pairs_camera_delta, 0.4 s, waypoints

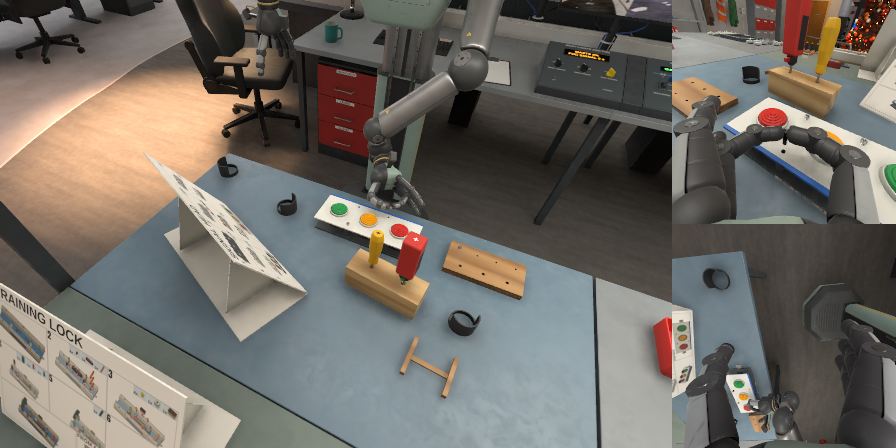R -188 -498 1064, -2 68 73, 45 -65 62, 126, tips 0 -72 145, 23 71 147, 0 71 147, -23 71 147. L 155 -44 968, 7 85 -52, -100 3 -9, 2, tips 0 12 129, 23 -78 145, 0 -8 130, -23 -78 145. Base. Camera 759, 2 -68 -73

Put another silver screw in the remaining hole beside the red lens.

R: position x=-1 y=+0 z=+0 rotation rx=+0.0 ry=+0.0 rz=+0.0 grip=+1 thumb thumb_x=+0 thumb_y=+0 thumb_z=+0 index index_x=+0 index_y=+0 index_z=+0 middle middle_x=+0 middle_y=+0 middle_z=+0 ring ring_x=+0 ring_y=+0 ring_z=+0 | L: position x=+1 y=+5 z=+5 rotation rx=-6.8 ry=+0.4 rz=-0.8 grip=-2 thumb thumb_x=+0 thumb_y=-3 thumb_z=-2 index index_x=+0 index_y=+0 index_z=+0 middle middle_x=+0 middle_y=+7 middle_z=-4 ring ring_x=+0 ring_y=+0 ring_z=+0 | base forward=+0 left=+0 turn_left=+0.0
